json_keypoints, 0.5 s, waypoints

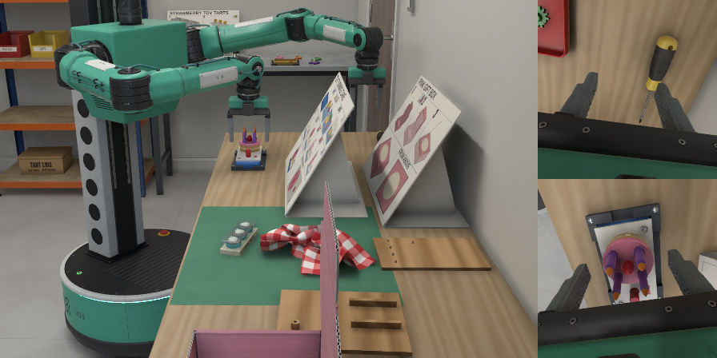R 541 -6 67, -1 1 -100, 81 59 0, 93. L 741 329 123, -1 0 -100, 83 56 0, 68. Base. Camera 1678 -1423 582, -57 75 -34, 80 60 -1
{"right": {"points": [541.8, -6.7, 187.4, 495.3, -39.6, 67.6, 586.3, 27.5, 67.2]}, "left": {"points": [742.1, 328.1, 243.3, 777.8, 353.6, 123.1, 704.8, 303.8, 123.4]}, "base": [0.0, 0.0, 0.000]}

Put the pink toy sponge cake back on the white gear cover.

{"right": {"points": [564.6, -38.6, 273.8, 516.4, -73.9, 154.0, 612.2, -3.3, 153.7]}, "left": {"points": [742.6, 328.1, 242.5, 778.2, 353.6, 122.3, 705.2, 303.7, 122.6]}, "base": [-0.2, 0.2, 0.000]}
